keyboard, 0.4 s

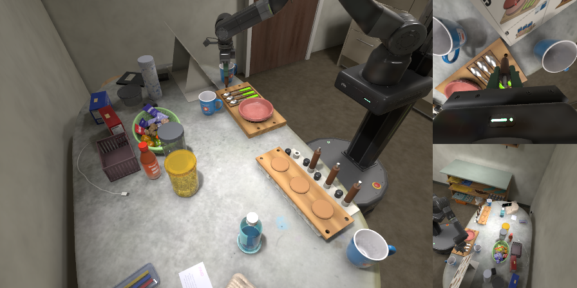R 18 614 1059, 1 100 -1, 10 1 100, 21. Base. Camera 748, -4 73 68, 100 5 0

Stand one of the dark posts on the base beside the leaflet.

> a3 f8 w5 x21
